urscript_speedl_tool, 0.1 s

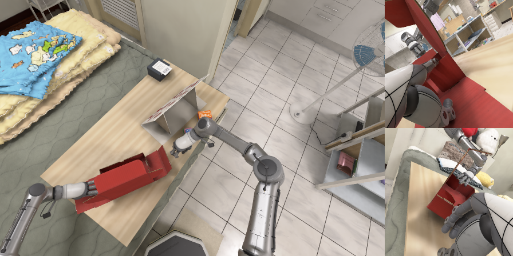R 36 944 290, -13 98 -12, -89 -17 -42, 24, tips 15 30 134, 26 71 135, 7 71 135, -11 43 71. L -390 1027 92, 37 93 7, -89 38 -25, 89, tips 22 -61 119, 37 -163 93, 6 -170 105, -24 -162 98. Base. Camera 1140, 10 90 43, 99 -11 0

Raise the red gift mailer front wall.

speedl(in_tool([0.000, 0.000, 0.000, 0.00, 0.00, 0.00]), a=5) # right
rq_move(196) # right
set_thumb([0.000, 0.000, 0.000]) # right
set_index([0.000, 0.000, 0.000]) # right
set_middle([0.000, 0.000, 0.000]) # right
set_ring([0.000, 0.000, 0.000]) # right
speedl(in_tool([0.000, 0.000, 0.000, 0.00, 0.00, 0.00]), a=5) # left
rq_move(66) # left
set_thumb([0.028, -0.126, -0.074]) # left
set_index([0.000, 0.000, 0.000]) # left
set_middle([0.000, 0.000, 0.000]) # left
set_ring([0.000, 0.000, 0.000]) # left
set_base([0.000, 0.000, 0.00])
